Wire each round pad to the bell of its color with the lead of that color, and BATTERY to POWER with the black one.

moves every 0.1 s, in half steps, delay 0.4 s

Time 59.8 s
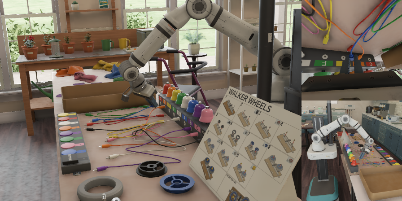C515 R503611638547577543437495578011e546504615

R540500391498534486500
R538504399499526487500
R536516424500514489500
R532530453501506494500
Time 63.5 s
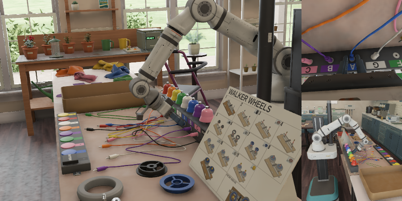C515 R527618599569569519473500596021e546506600

R480460511498490504500
R474458530498484504520
R470472559500476504500
R468492582499470506500
R466502597500468504500
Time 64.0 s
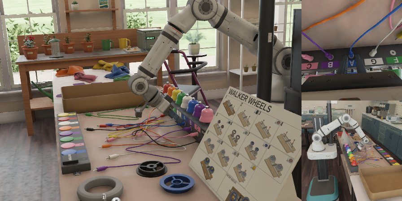C515 R525613600568571521470500595021e548503600

R465502605501468503500
R465504609503468499500
R466504607503468497500
R469504600502470496500
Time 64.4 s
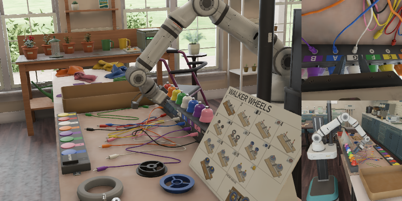C515 R518610615560573533452500588041e549501605

R472502588502474495500
R480502565503482497500
R487502540503488497500
R495500517
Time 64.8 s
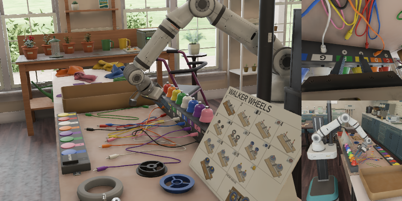C515 R511611637552572546433500574041e547503613

hold
hold
hold
hold
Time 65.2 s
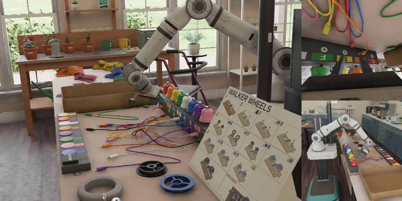C515 R507611647549570552426501568041e545504617

R507514505500498500483
R510532511
R513550515500498500500
R511558514
R509546509
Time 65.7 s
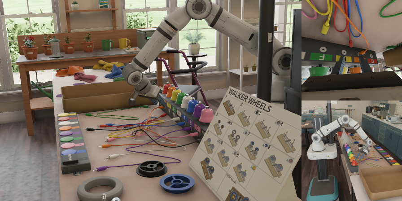C515 R508612648549570553426501567041e545505617

R505528504
R501514503
R501508503
hold
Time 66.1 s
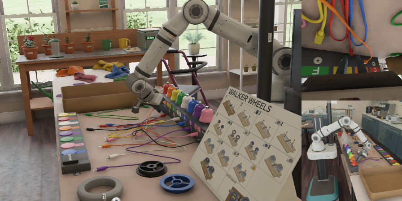C515 R510623650548570553425501567024e542510618

R502502501500500500476
hold
hold
hold
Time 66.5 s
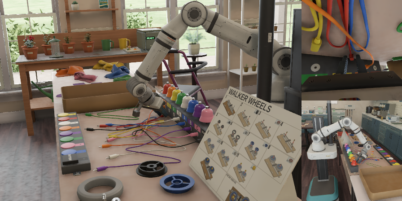C515 R510625650548570553425501567024e541511618

hold
hold
hold
hold
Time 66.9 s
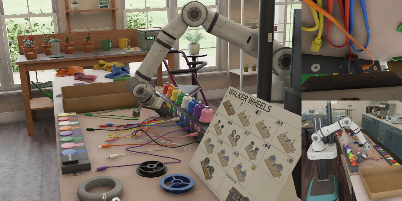C515 R511625650548570553426501567011e541511618

R496490500
R487474499500498500500
R477450497500492500500
R470438498502486501500
R470444509502478501500
R474464519504472502500
R480482526504468500500
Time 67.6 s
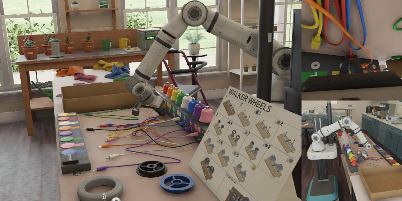C515 R509621650548570554425501566011e543509618

R483494528505468498500
R487498529504470495500
R489498530504472495500
R489498530504478495500
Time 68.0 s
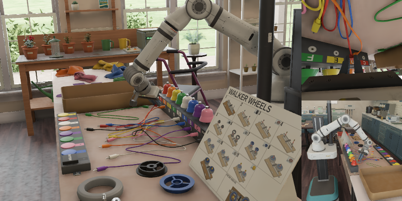C515 R503611653537569562415499552011e546503617

R489498530504484495500
R490500533
R491500535502500501500
R487500549502510505500
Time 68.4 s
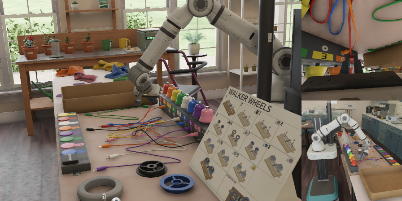C515 R500611660524566571405501531011e547502618

R487500560501524507500
R490500557500548509500
R495500541502568510500
R500500520499584508500
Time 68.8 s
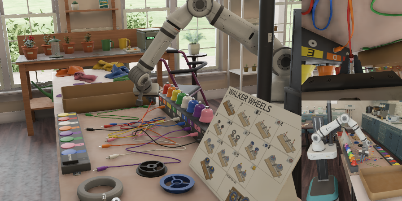C515 R498611666523565573404501529011e546504622

R503502503495590507500
R503502499492580503500
R503506499489564500500
R507518499492542499500
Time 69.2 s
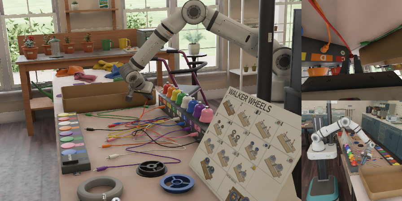C515 R496611676545566560423495563011e540515632

R513532501495522498500
R512534503498508499500
R511526505
R507514503
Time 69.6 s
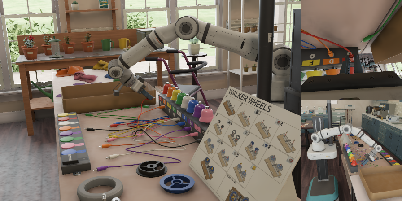C515 R496612676568569524467499594011e537530642

hold
hold
hold
R508500501
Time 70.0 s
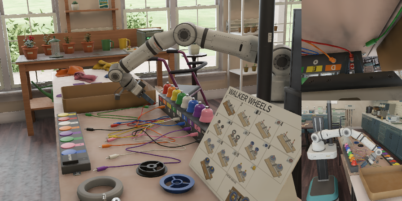C515 R499618677570569519473501596011e536532643

R518500504
R522498505
R520498504
R517500505
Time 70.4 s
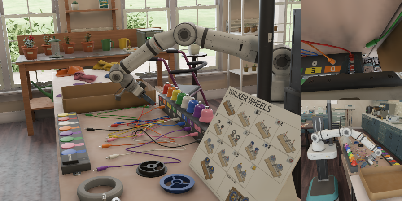C515 R499619677570569519473500596011e537532644

R519500506501500498500
R523500508500500496500
R523498508
hold
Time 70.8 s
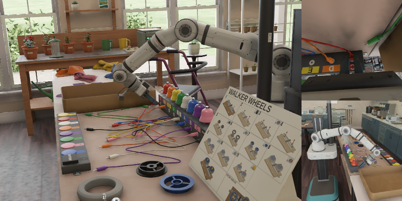C515 R503618678569570519473500596011e538527644

R519500506
R515500505502502495500
hold
hold
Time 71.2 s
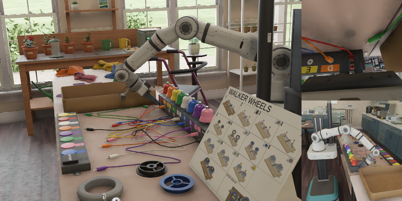C515 R505618678569570519472501596011e539525645

R505500502499500497500
R500500500
R498500499500500500500
hold
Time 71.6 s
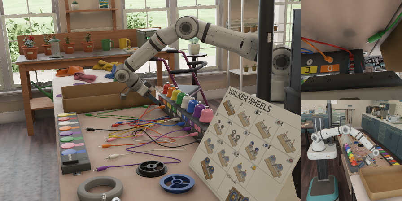C515 R505618679569570519473500596011e539525645

hold
R498500499500500500510
hold
hold
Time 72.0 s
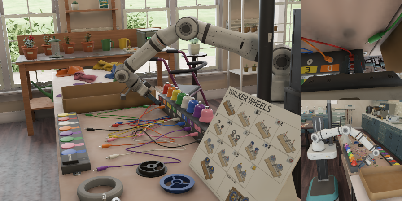C515 R505618679570569519473501596011e539526645

hold
hold
hold
R494484499
R490468493
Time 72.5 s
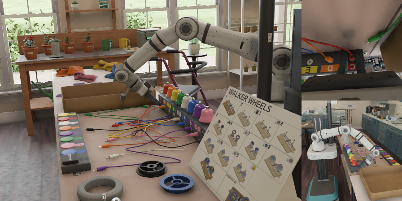C515 R505619678570569519473501596021e539527645

R486458476
R486458457499500502520
R492474429499498502500
R500492406500496500500
R504502392501494498500
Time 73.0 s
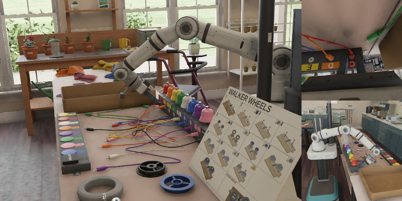C515 R503614677570569519473501596021e539524643

R503502390498494499500
R504504388498494499500
R504504388500494500500
R503502394500494500500
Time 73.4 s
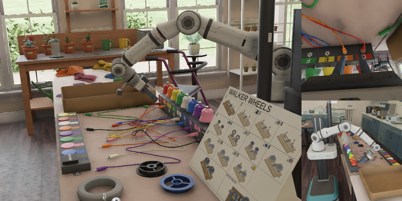C515 R502610658569570521470500595041e539518633

R505502406500494500500
R504502432500496500500
R502502457
R500500480
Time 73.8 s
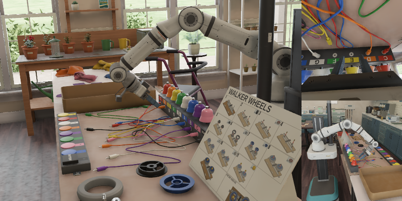C515 R503611637568570524466500594041e539515619

hold
hold
hold
R499500502500498500500
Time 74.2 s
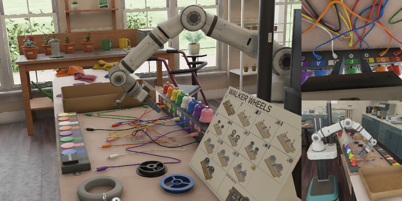C515 R504611625567569526464500593041e540515613

R501500503500500500480
R502506505500506500500
R504514511500514500500
R508528512500516500500
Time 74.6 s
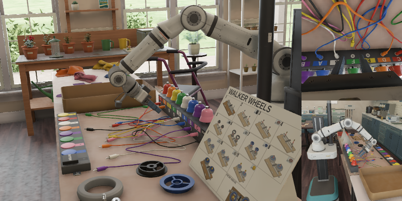C515 R503611624567570526464500593041e540515613

R510540511499516502500
R513544506499516502500
R511542500500516500500
R509534500500510500500
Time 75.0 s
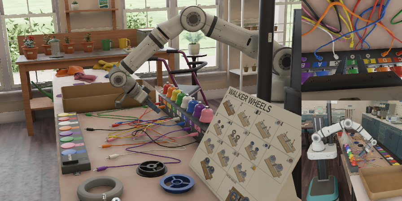C515 R504613626569569522470500595021e539517615

R506522501
R504512502
R502508501
hold
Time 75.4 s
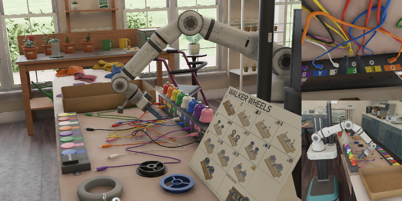C515 R506622627570570514480500598021e537521618

hold
R502502501500500500479
hold
hold
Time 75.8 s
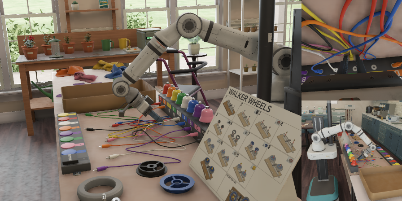C515 R507625627570570513481500598021e536522618

hold
hold
hold
hold
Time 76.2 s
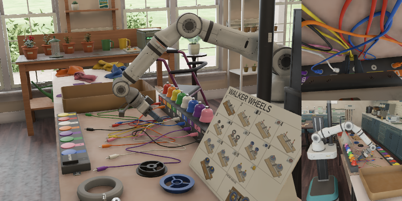C515 R507625627570570513481500598011e536522618

hold
R498490499
R497478501500498500500
R494462513499494502500
R492454527499492502500
R491464551499490502500
R494482567500490500500
R500496568501494498500
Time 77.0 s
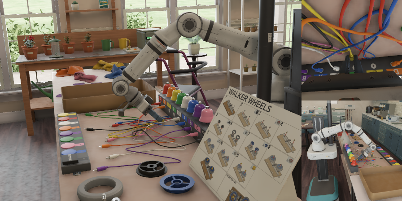C515 R506621628570570515479500598011e537519618

R506504555
R511512533
R515514515
R511510505
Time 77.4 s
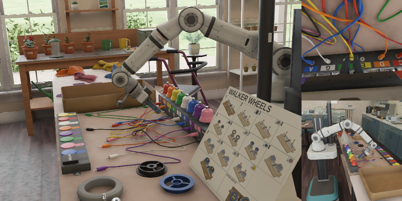C515 R505616639568571518474501596011e539517624

hold
hold
hold
R510500502
